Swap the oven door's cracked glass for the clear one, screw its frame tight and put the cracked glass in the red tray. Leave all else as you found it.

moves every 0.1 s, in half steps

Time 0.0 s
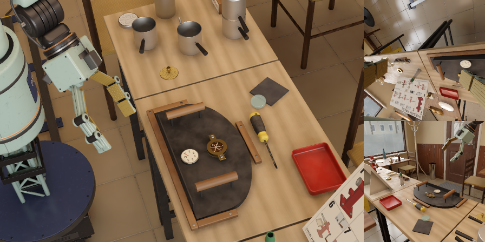C550 R438787482546578457522537590176e362615552

R500500500500500500488
R507496504500498500500
R518488508497494501500
R536478518496486503500
R555468528494478506500
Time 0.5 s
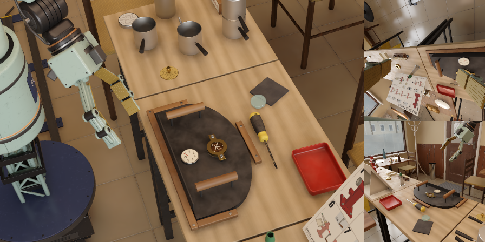C550 R443784484548577458515539591164e362614554

R573464541494470510500
R588464556493464512500
R595470567492458514500
R597478577493456517500
R596488583491454520500
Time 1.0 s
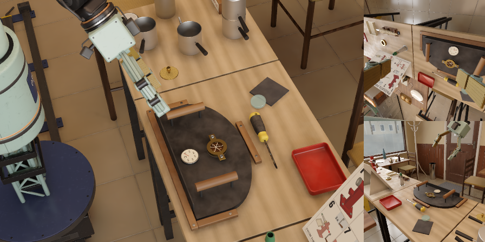C550 R466776499548582470478545586164e363613562

R593498591490452522500
R591506599489452524500
R593510609488450525500
R585512610487448527500
R576512606487448527500
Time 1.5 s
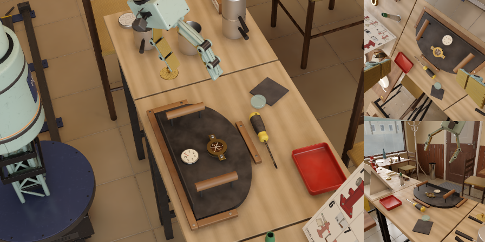C550 R486776521539589478437544565164e376616569

R572512609487448527500
R570510608486448529500
R564508607483446530500
R561508608481446530500
R558504610479448529500
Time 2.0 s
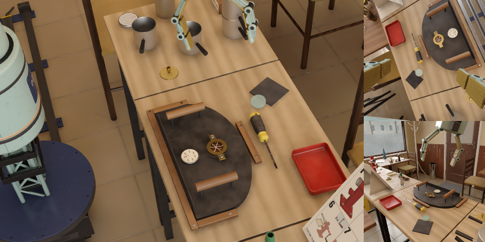C550 R504779548523595477406527521164e395623580

R555502611479450529500
R546502601480456528500
R540502589480462523500
R528500568483470518500
R519500547489480512500
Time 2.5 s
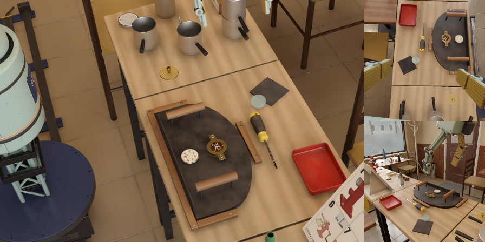C550 R516778575509593464402501479164e410632596

R509500525494490506500
hold
hold
R501500498
R501500498503500499460
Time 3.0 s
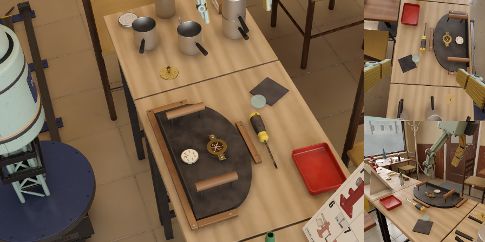C550 R517778577509593463403500476164e412633599

R503508495500500500460
R504520489500500500460
R510540478500500500460
R512560463498500499460
R517580452498498499460
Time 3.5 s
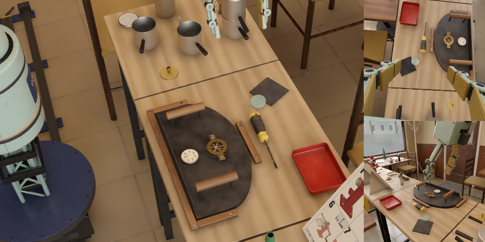C550 R519788571509592463403499476117e417637597

R521594445497498498460
R522600439497500498460
R523604437497500496461
R523604437497498496500
R523600437497498496500
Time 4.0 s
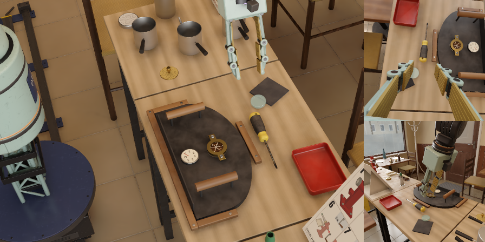C550 R524812557509592461403499476058e434650590

R522596444
R519586449497500498500
R513564459
R511544472497498496500
R506522485
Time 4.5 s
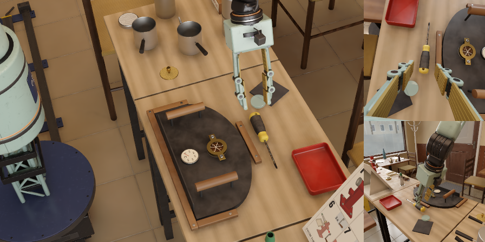C550 R528832544509591460403499476058e446664583

hold
R500502500
hold
R500500500498500499484
R503510495
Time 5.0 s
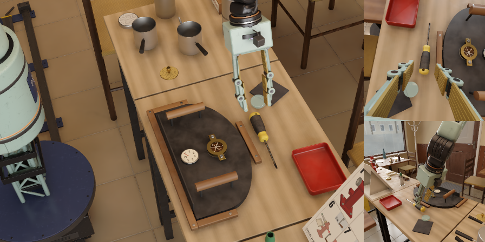C550 R528833544510591459403500475058e446664583

R502526488
R503544479
R502552476
R503548479
R504536484
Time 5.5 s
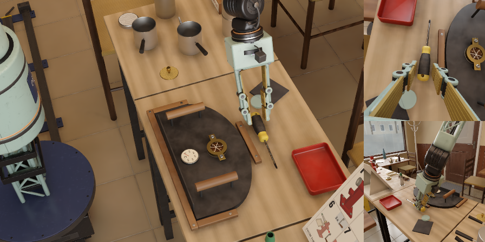C550 R529844539510591459403500476042e451671579

R501524489
R502516492
R500508496
hold
R500502500
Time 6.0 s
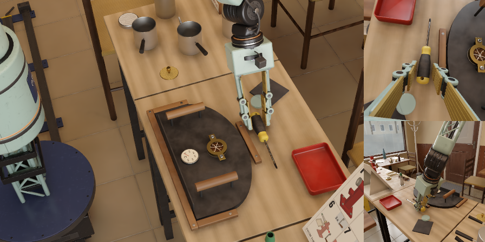C550 R529847537510591459403500476042e453674578

R500500500500500500478
hold
R500500500
hold
hold
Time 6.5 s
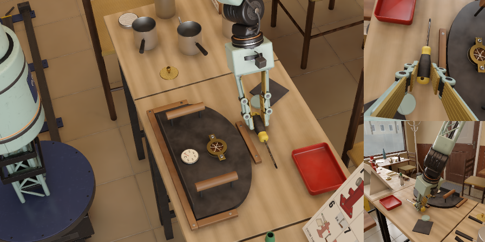C550 R530847537510591459403500476033e453674578

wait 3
R500490500
R500474500503502499500
R500448500509506500500
R503430499519512504500
R504426497527518506500
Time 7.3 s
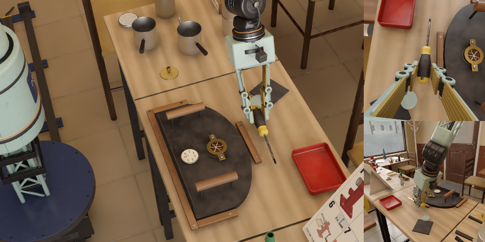C550 R530840538509592462402501478033e448668576

R506432497532522504500
R506438494535522503500
R504434489540524502500
R502428480545528502500
R498426471549532498500
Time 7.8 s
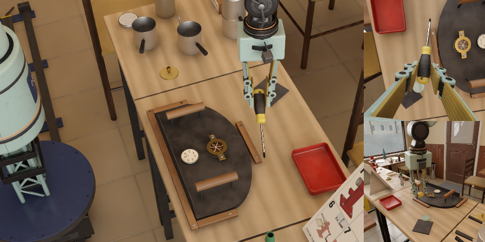C550 R530822536501599489400501499033e441661562

R493424459554534493500
R483422449558536491500
R474424440561538486500
R464436437560538483500
R455444433556538478500
